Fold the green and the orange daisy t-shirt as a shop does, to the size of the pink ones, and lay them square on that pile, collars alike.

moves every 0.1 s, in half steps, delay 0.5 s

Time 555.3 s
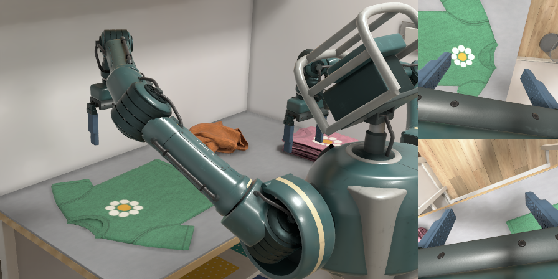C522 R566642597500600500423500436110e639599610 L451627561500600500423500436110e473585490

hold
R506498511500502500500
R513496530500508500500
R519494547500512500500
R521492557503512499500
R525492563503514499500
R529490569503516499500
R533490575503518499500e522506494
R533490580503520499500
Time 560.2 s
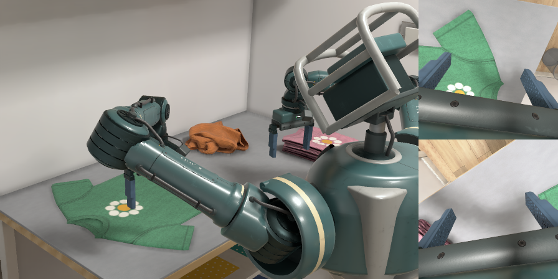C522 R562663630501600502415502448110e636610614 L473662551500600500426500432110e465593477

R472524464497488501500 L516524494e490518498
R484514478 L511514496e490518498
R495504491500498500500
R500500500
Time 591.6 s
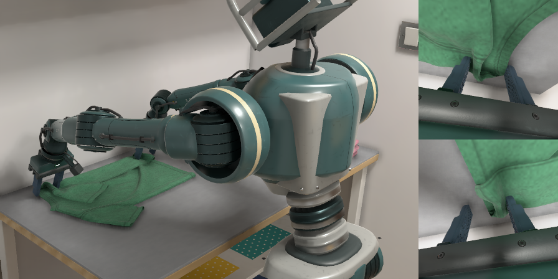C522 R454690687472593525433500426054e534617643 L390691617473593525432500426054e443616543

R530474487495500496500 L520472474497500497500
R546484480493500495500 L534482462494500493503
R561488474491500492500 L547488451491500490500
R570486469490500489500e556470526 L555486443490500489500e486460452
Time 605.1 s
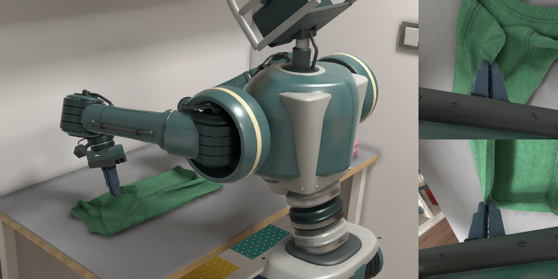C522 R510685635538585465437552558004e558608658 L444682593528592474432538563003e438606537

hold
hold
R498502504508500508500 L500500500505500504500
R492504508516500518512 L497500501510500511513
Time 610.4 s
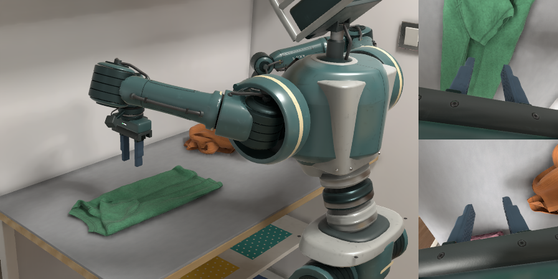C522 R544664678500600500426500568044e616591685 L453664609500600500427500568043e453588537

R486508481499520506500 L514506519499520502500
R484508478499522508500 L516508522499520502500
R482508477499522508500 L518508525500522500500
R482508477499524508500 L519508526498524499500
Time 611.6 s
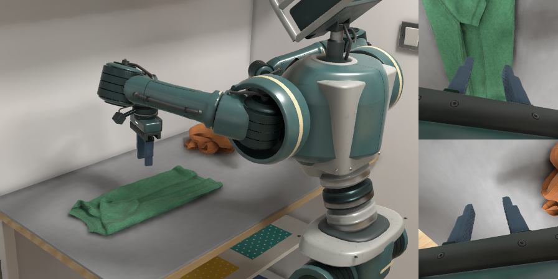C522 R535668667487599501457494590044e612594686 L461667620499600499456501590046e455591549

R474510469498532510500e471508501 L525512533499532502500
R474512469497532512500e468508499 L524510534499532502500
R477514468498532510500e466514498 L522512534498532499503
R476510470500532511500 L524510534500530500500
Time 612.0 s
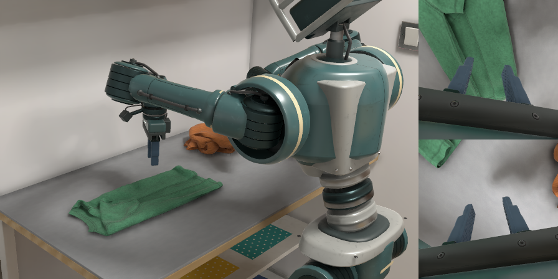C522 R530670661480598503478492597044e608595686 L466670627498600498478501598046e458592557

R478512471498532510500 L525514533499530502500
R477508473498530510500 L522508534499530502500
R478510471498530510500 L523510532500530500500
R478510471498528510500 L523512532500530500500
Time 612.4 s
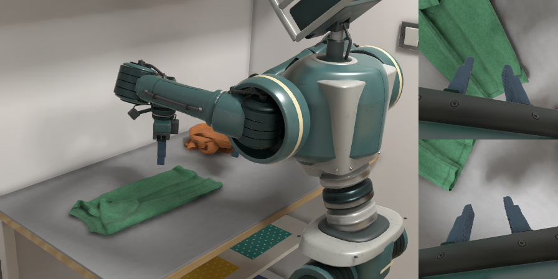C522 R524672654474596507502493600047e601596686 L471672635497600498502502600046e462594564

R479510473498528510500 L521512531499528502500
R481510474498528510500 L522510529499528502500
R480508476499526508500e458514486 L519508526500526500500e522504525
R482508477499524508500 L518508525500524500500
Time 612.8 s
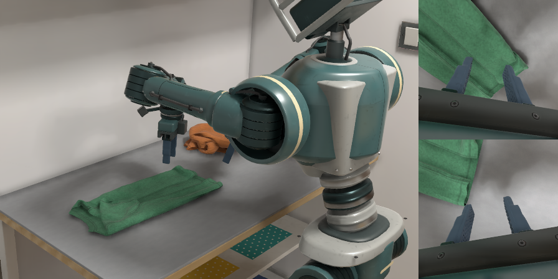C522 R519674648469594513526495597047e594600686 L477675642496600498525503597049e467598572

R483508479499522508500 L518508525499522502500
R486508481499522506500 L518508523499522502500
R486506483499520506503 L515508522500520500500
R487506484499518506500 L512506518500518500500
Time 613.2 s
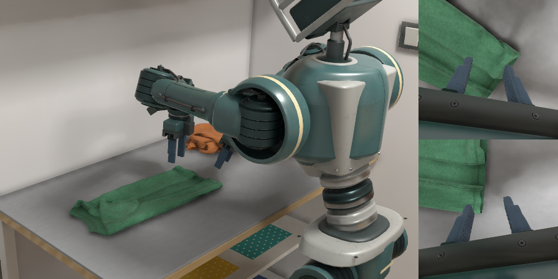C522 R515677642465592519545499589047e586605684 L482677648495600498545504589049e472601578

R488506486500514504500 L511504516500514500500
R495504491499508502500 L509502510500508500500
R499500497 L503502503
hold
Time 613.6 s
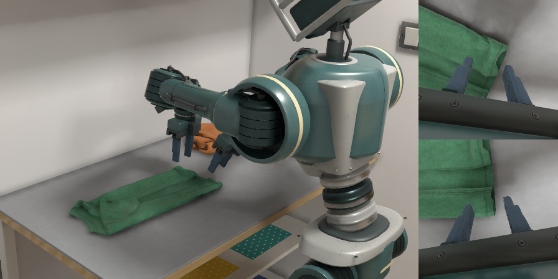C522 R511678638464590524560502580047e578609681 L485679653494600498560505580049e477602583

R500500500
hold
hold
R500510500499500502500 L500510500
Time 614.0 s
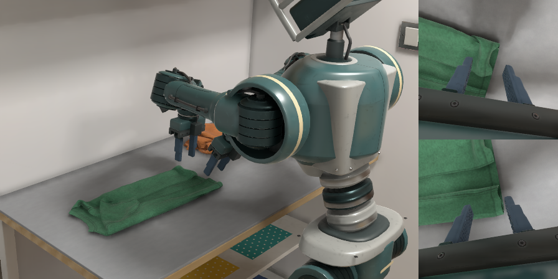C522 R509679636464589527567504574050e573612678 L487680656494600499566505575049e480604586

R500522500 L500522500499500502500
R501530503 L501532503
R501532503499500502500 L501534503497500501500
R502536501497500503500 L500538500497500501500
R502536501e502516496 L502536501498500504500
R499530502 L502532501
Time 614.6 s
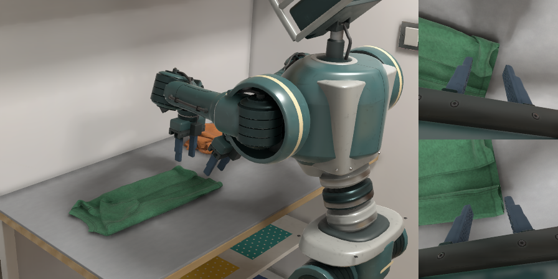C522 R509680635463589527566505575050e574613678 L487680656494600499566505575049e480605586

R500524500499500502500 L500526500499500502500
L500516500
R502506501
hold
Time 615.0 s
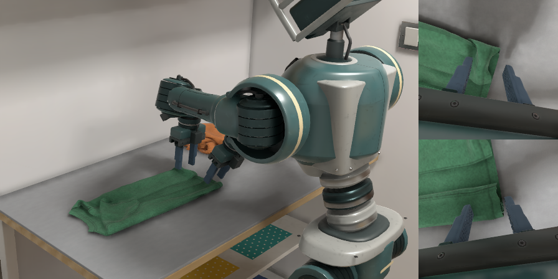C522 R509687636462589526566507574050e575617678 L487688656493600497566507575049e483610587

hold
R499506497498500499493 L498504499500500500495
R495506496498500499486 L495504496500500500488
R492506492 L492504492e493494497
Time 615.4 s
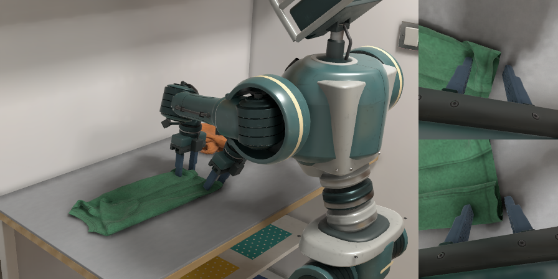C522 R509691636461588526566508574050e575619678 L487693656491600496566509575048e486613588

R492506492498500499490 L492504492498500499492e496494498
R494504493 L492504492
R495506496500500500491 L493504495500500500493
R494506493 L492504494
R495506496501500498492 L493504495500500500492
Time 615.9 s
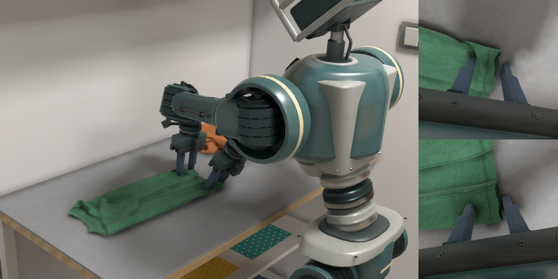C522 R509691636461589526567507574040e575619677 L487693656491600496566508574037e485613588

R494506493 L492504492
R495506496499500497492 L494504493501500498492
R494506493499500497493 L492504492500500500493
R496508494 L493506495
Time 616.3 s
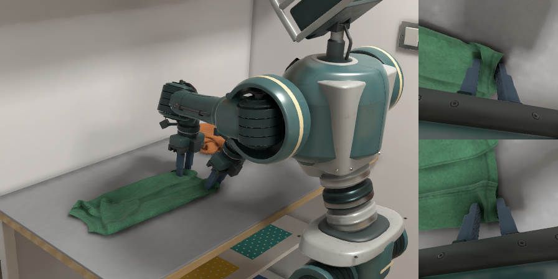C522 R508691634461588525566509574022e573620677 L486693655491600496566509574022e484612587

L493506497
hold
hold
hold
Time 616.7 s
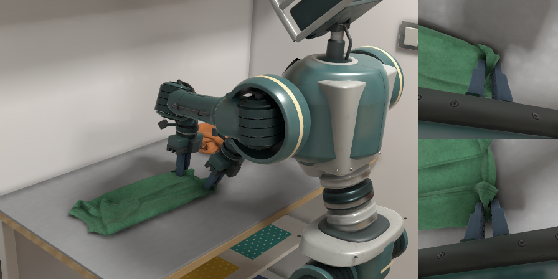C522 R506691633461588525566508574008e572620676 L485693653492600496566509574008e482611586

hold
R496486494502498496500 L490484493503500497500
R492462488504498495500 L484462491506500496500
R483448484504500495500e468468488 L480448487507498494500
R480444480504500495500 L480444480505498493500
R478444480507500494500 L478444480504500495500
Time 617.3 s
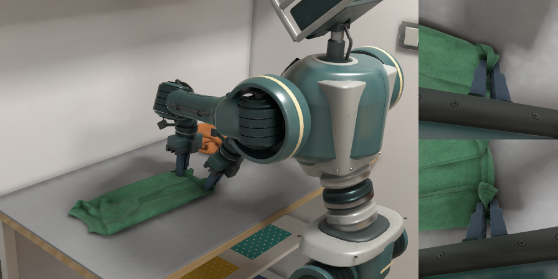C522 R506691633461589526567507574008e571620675 L485693653492600496566509574007e482611586

R478448480 L476448479504500495500e467464466
R475456476503500497500 L475456476
R474466475 L474464475
R473470473 L474470475
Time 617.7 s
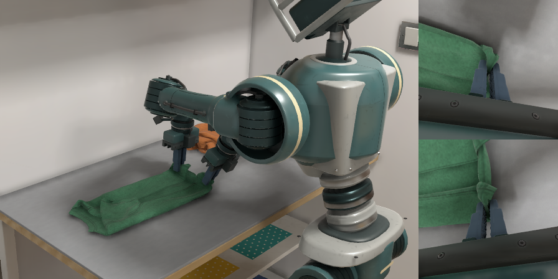C522 R504685630464589528566504575008e567617674 L482686651494600499566504575007e476607581

R473470473 L473470473
R473470473 L473470473
R474472475 L474472475
R485482485 L483482484
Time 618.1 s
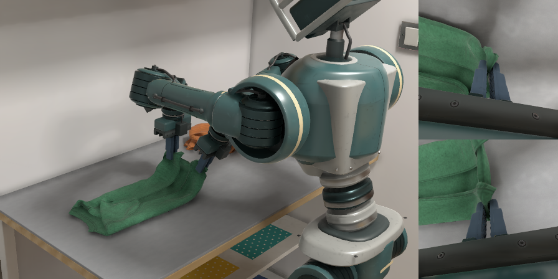C522 R499673626466589531566499575008e559611670 L477675646498600502566500575007e468599574

hold
hold
hold
hold
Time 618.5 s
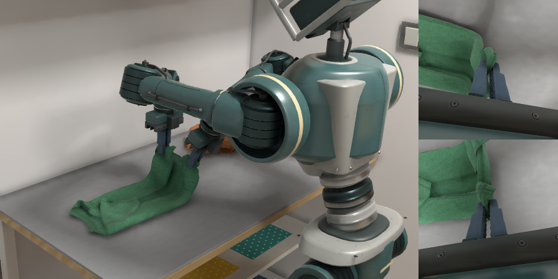C522 R493667620467589531566499575008e553608665 L471668641498600502566500575007e464596567

hold
B500502500
B500506500
B501512500
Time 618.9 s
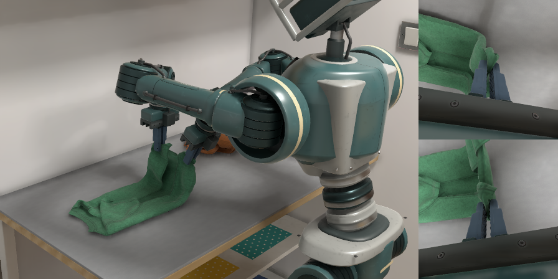C522 R491664618467589531566499575008e551607663 L469666639498600502566500575007e462594565

B501518500
B501523501
B501527501
B501531500
B501534500
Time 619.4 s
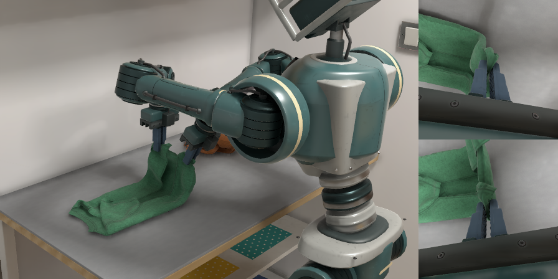C522 R491665618466589531566499575008e550607662 L468666638498600502566500575007e462594564

B502535501
B502535501
B502534500
B501533500
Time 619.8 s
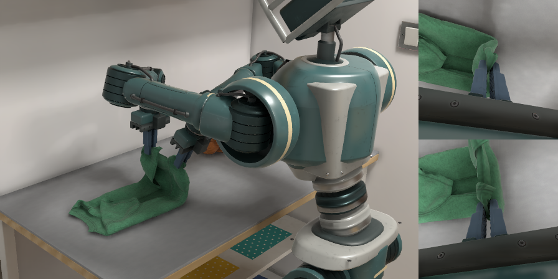C522 R484665611466589531566499575008e544607656 L462666631498600502566500575007e455594557

B501530501
B501526501
R500500500 B501521500
B501516500
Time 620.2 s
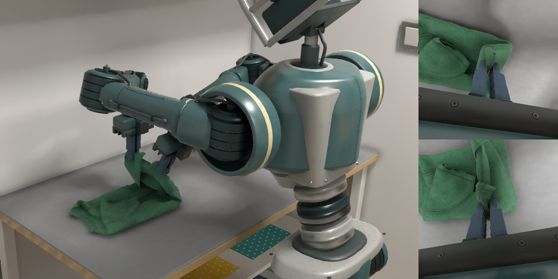C522 R473665600466589531566499575008e533607645 L451666620498600502566500575007e444594547

B500510500
hold
hold
hold
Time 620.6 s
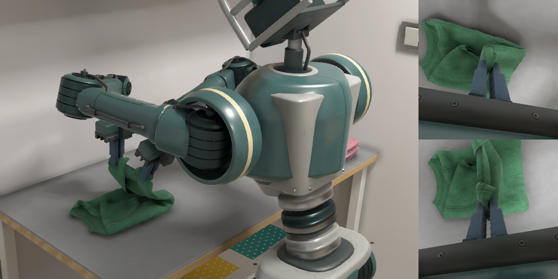C522 R464665590466589531566499575008e523607636 L441666611498600502566500575007e435594537

hold
hold
hold
hold
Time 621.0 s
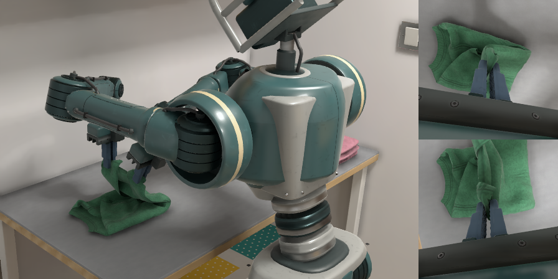C522 R460665587466589531566499575008e520607632 L438666607498600502566500575007e432594534

R482516481501500498500 L482516481503500499500
R464530463503500497500 L466532463503500497500
R457538453503502497500 L454538454503500497500
R460536457503502497500 L459536458503502497500
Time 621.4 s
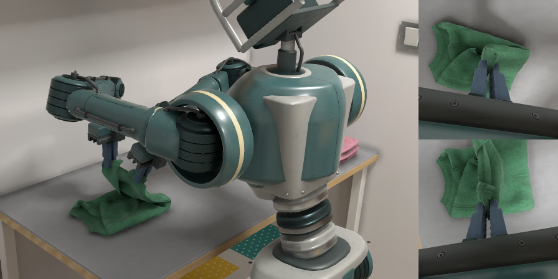C522 R460665587466589531566499575008e520607632 L438666608498600502566500575007e432594534

R469536465 L469536467503502497500
R476536474503500499500 L475538476503500497500
R479538478503500497500 L478538480503500497500e493514482
R480536480503500497500 L480536480503500497500
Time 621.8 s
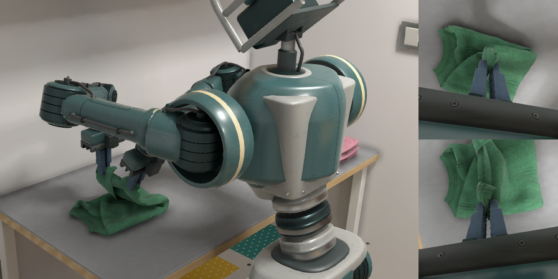C522 R457668583467589532566497575008e516609628 L435669604499600503566498575007e429596529

R484534482503500497500 L483534484503500497500
R488530486 L488530488503500497500
R495518491501500498500 L492518492503500499500
hold
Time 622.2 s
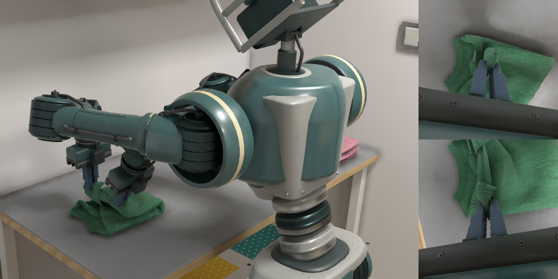C522 R449677575470589534567494574008e509614617 L427678596501600506566495575007e426601521

R500500500
hold
R500500500499500502510 L500500500500500500511
R497504497497500503500 L497502497497500503500
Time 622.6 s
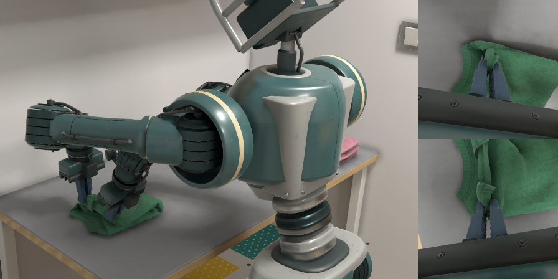C522 R446684572472589536567491574008e506618610 L424685592504600508566491574007e424604518

R492506492494500504522 L492502492493500506520
R491504490492500508500 L491502492492500508500
R490500489492500509516 L490500489492500509516
R490498487490500509500 L490500487490500509500
R488500486490500509500 L488500486490500509500
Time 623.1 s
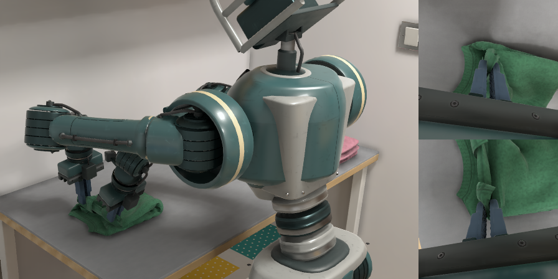C522 R446684572472589536566491574008e506618609 L423686592503600509566491574010e424605517

R484502482492500508500 L484500482492500508500
R479502478496500505500 L481500479496500505500
R478500475 L478502475
R478500475 L476502474
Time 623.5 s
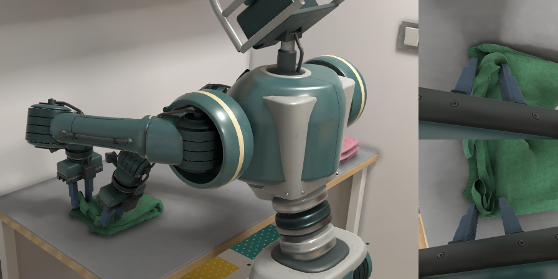C522 R444685570467589532567498574038e507619610 L421686590498600503566499575039e425604519

R479498478 L479498478
R483490479 L484490482e495490487
R488472486 L488472488e495478487
R497456497497500501503 L497456497498500499503
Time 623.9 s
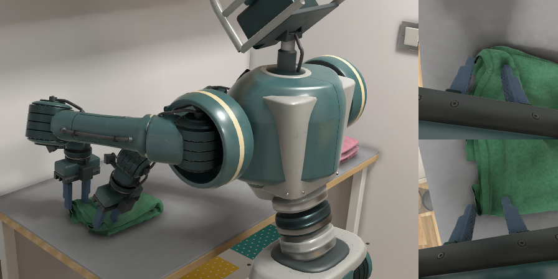C522 R440685566463589527567506574042e507621608 L418686587493600498566506575042e425603518

R513456514 L514456513496500500500
R530464532495498502500 L530464531495500502500
R535466539493498501500 L538466538494500504500
R538466538493500501505 L538466538492500503505
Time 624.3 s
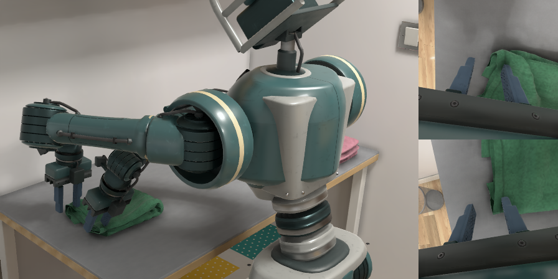C522 R436684561463589527567506574042e504621602 L414685582493600498566507575042e423602514

R536466537493500501500 L537468536493500501500
R537470540493500501500 L538470538493498501500e521482546
R539482541495500502500 L539480541493498501500e525488552
R544494543495500502503 L546492546493500501503e530496557
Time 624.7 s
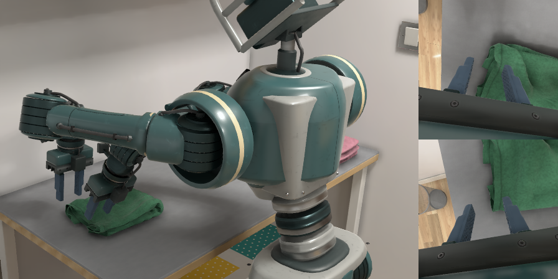C522 R438675564461589524566508575045e506616609 L416677584492600496566508574045e424598516

R551500553492500503500 L553500554492500503500
R559502560492500503500 L561502561491500505500
R564502565492500503500e580496572 L567502566489500504500
R562500564491500505503 L566500564490500502500
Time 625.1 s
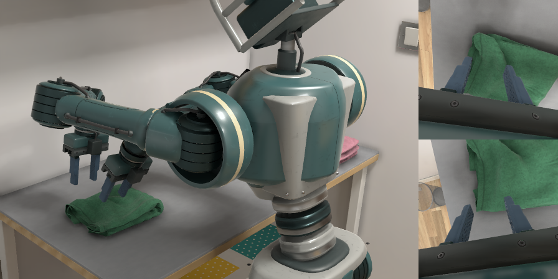C522 R447668572460590519566513574050e512614622 L424669592491599490566513574050e428594526

R554500556492500503500 L557500555492498503500
R544500545493500501500 L546500546495498502503
R524500526 L526498526497500501500
R508502508 L508500508
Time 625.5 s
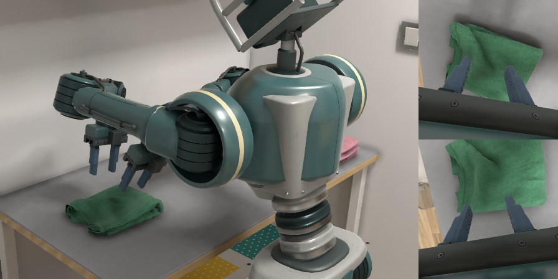C522 R458668583458589515565519574053e525614636 L436669604488598484565519573053e436595540

hold
hold
hold
hold
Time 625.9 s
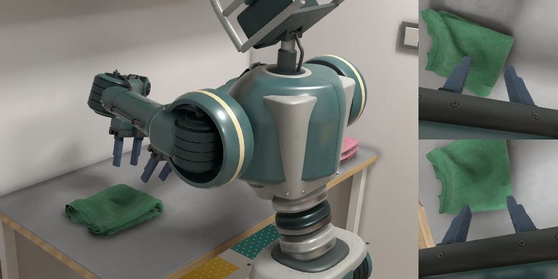C522 R470667595455589509564525572056e542614647 L448669616487597478564525573056e450599555

L500500500
hold
hold
R499512502 L498514499500500500497
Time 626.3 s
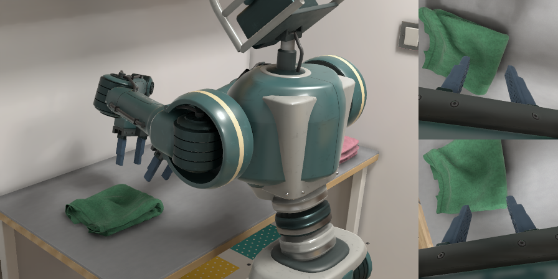C522 R471668596455589509564525572056e544614648 L449669617487596477564526572056e452599556

R497528501501500498497 L498528499e503508499
R497540501503500499500 L496540498503500499500
R496544500503500499500 L496546500503500497500
R496548500503500499500 L496552498
R496550500e491520490 L496552498503500499497
R496550500502500496500 L496550498503500497500
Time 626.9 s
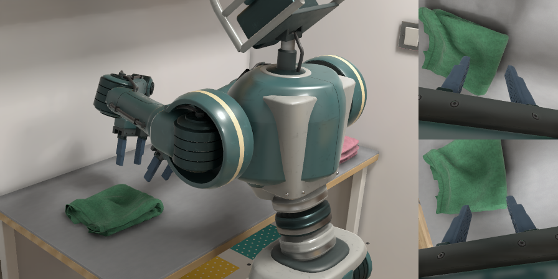C522 R471669596455589509565525572056e544614648 L449670617487597478564526572053e452600556

R496546500503500497496 L494548498
R496540498 L494542499503500499500
R498534499 L498532499
R497518501501500498500 L498518499
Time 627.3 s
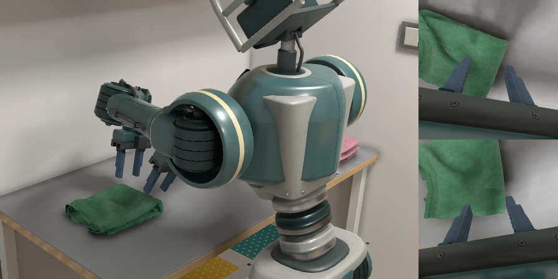C522 R470678596456589511565523573053e543619646 L448679617488597479564524573053e452605556

R500506500
hold
hold
hold
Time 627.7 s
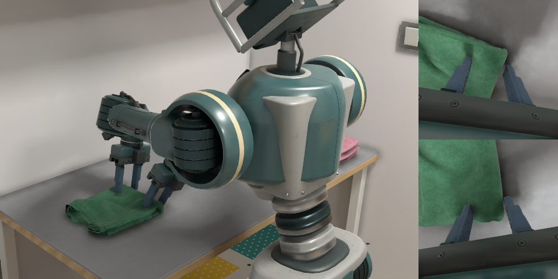C522 R469688596458590512565521573049e541624644 L447690616490598481565522573050e453612556

hold
R499502502499500502493 L500502500500500500492
R501502503499500502486 L500502500500500500485
R502500501497500501500 L501502503497500501500
R502500501497500501492 L501500503497500501490
R501500503 L504500502499500502500
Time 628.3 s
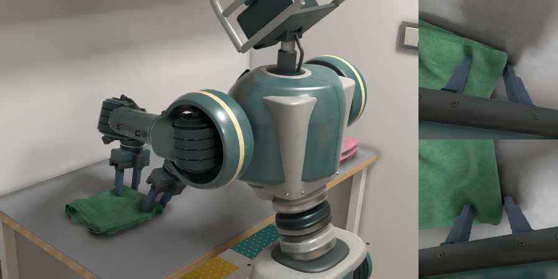C522 R468690596458590513565520573049e541625643 L447692616489598481565521573050e453613556

R501500503499500502493 L502500501499500502492
L502500501497500501500
R502500501497500501494 L504500502497500501494
R502500501497500501500
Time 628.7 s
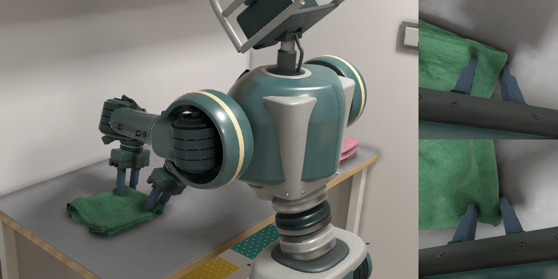C522 R469690597457590511565522573031e542625644 L447692616489597480565522573031e454613556

R502500501499500502492 L501500503499500502492
R501500503499500502492 L501500503499500502492
R501500503497500501495 L501502503499500502495
L501502503500500500495
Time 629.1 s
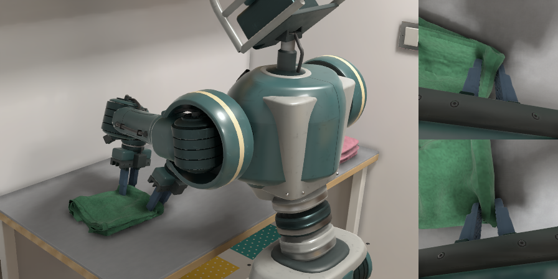C522 R469690597456589511565523573017e543625644 L448692616488597479564524573017e455613557

L502504501500500500495
hold
hold
hold
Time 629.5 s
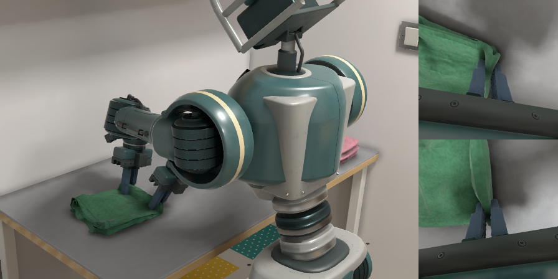C522 R469690597455589510565525572008e544625645 L448691617486597478564526573009e457613558

R499488497503500497500 L500488500502502496500
R498472495504500495500 L499472497505502493500e471470485
R496458494507500494500 L496458494507500494500
R497450492507500494500e473464497 L492450492507500494500
R496448489507500494500 L494448493508500492500
R495450491507500494500 L494448493508500492500
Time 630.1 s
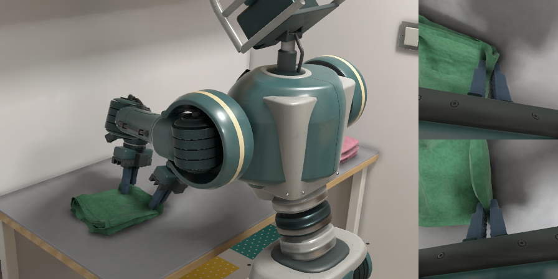C522 R469690597455589509564526572007e545625645 L448691617486596477563527573008e457613559

R495456491505500493500 L494454493505500493500
R498464495505500493500 L496464494504500495500
R499478497 L497478497
hold
